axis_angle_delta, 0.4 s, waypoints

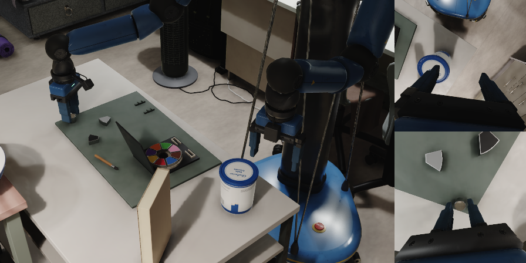R 459 -567 35, 0 1 -100, 99 17 0, 35. L 488 95 168, 0 0 -100, 0 100 0, 94. Base. Camera 1441 424 1004, -69 -39 -61, -50 87 1

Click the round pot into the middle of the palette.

right position: 0.0 0.2 0.6; gripper: 1.4
left position: 0.0 0.0 0.0
base: 0.0 0.0 0.0
